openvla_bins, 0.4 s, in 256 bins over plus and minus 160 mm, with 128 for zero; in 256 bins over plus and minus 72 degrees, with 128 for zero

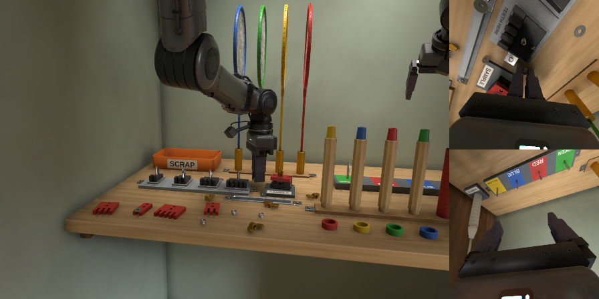R 498 -134 823, 18 68 71, -94 -10 33, 94. L 95 76 964, -1 97 22, -22 -22 95, 11. Base. Camera 318, 1 -97 -22

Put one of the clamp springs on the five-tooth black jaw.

128 128 128 128 128 128 255 118 112 96 129 81 117 0 128 128 128
